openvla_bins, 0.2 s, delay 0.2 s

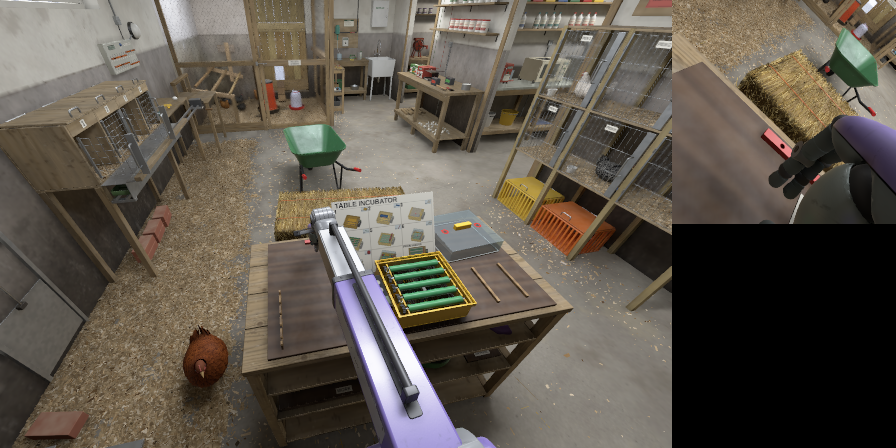R -81 84 1047, 3 80 59, -28 -56 78, 27, tips 15 27 122, 24 69 123, 7 68 123, -9 31 78, -18 32 70. Base. Camera 1696, 0 -79 -62

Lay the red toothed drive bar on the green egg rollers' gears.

123 116 165 131 135 127 74 128 128 128 128 128 128 128 128 128 128 128 128 128 128 128 128 128 128
